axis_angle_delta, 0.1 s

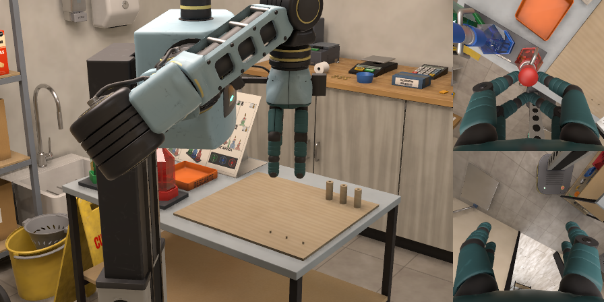R 240 -341 511, 0 0 -100, 0 100 0, 112, tips 19 -66 131, 19 66 131, -19 66 131, -19 -66 131. L -175 599 270, -3 10 -99, 100 1 -3, 21, tips 18 18 130, 19 -19 131, -19 -4 125, -19 6 126. Base. Camera 257 -1265 839, -11 94 -33, 99 11 -1

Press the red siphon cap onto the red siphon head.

right position: 0.0 0.1 0.0; index: 0.0 0.0 0.0; middle: 0.0 0.0 0.0; ring: 0.0 0.0 0.0
left position: -0.1 0.0 0.2; rotation: -0.94 -0.34 -0.01 0.5; gripper: 0.6; thumb: 0.0 -3.0 -1.5; index: 0.1 4.6 -3.3; middle: 0.0 2.8 -2.1; ring: 0.0 -2.9 -2.1
base: 0.0 0.0 0.0
